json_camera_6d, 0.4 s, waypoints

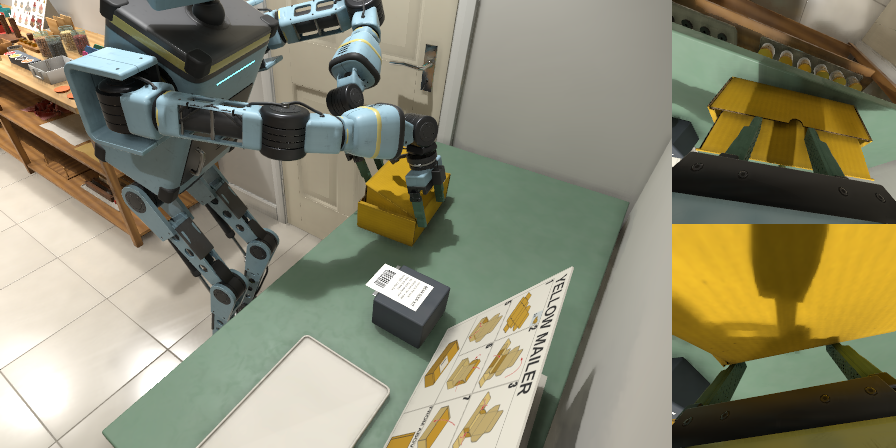R 235 -37 1050, 26 84 48, 52 -54 66, 110. L 105 -131 1123, 40 83 40, 51 -56 66, 60. Base. Camera 715, 0 -77 -64
{"right": {"position": [0.235, -0.037, 1.050], "rotation": [-0.814, -0.076, 0.576, 0.519, -0.539, 0.663], "gripper": 0.110}, "left": {"position": [0.105, -0.131, 1.123], "rotation": [-0.766, 0.060, 0.640, 0.505, -0.558, 0.658], "gripper": 0.060}, "base": [0.000, 0.000, 0.000]}

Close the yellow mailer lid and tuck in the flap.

{"right": {"position": [0.233, -0.036, 1.053], "rotation": [-0.818, -0.077, 0.570, 0.515, -0.539, 0.666], "gripper": 0.110}, "left": {"position": [0.093, -0.140, 1.126], "rotation": [-0.767, 0.065, 0.638, 0.501, -0.561, 0.659], "gripper": 0.060}, "base": [0.000, 0.000, 0.000]}
